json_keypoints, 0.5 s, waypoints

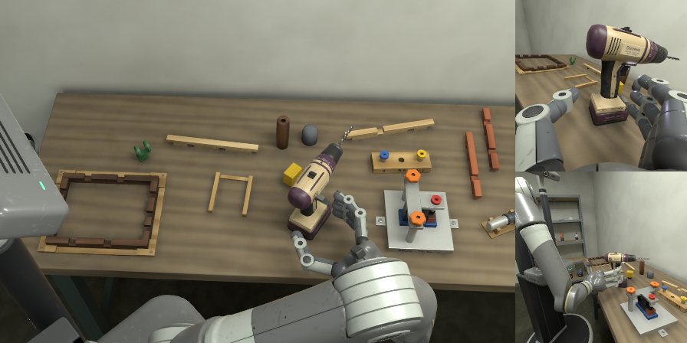R 479 83 94, 9 99 -6, 99 -9 13, 90, tips 0 -50 176, 30 70 178, 0 63 178, -30 62 178. Base. Camera -69 -349 1282, 38 43 -82, 74 -67 -1
{"arm": {"points": [467.4, -35.9, 100.8, 424.4, 88.1, 86.5, 532.8, 78.7, 101.0], "thumb": [0.0, -50.3, 175.7], "index": [30.3, 70.4, 178.1], "middle": [0.0, 62.8, 177.6], "ring": [-30.3, 62.4, 178.1]}, "base": [0.0, 0.0, 0.000]}

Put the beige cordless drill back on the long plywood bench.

{"arm": {"points": [465.9, -55.7, 101.8, 422.6, 68.2, 87.9, 531.2, 59.1, 102.3], "thumb": [0.0, -49.8, 175.7], "index": [30.3, 70.9, 178.1], "middle": [0.0, 62.6, 177.7], "ring": [-30.3, 62.5, 177.6]}}
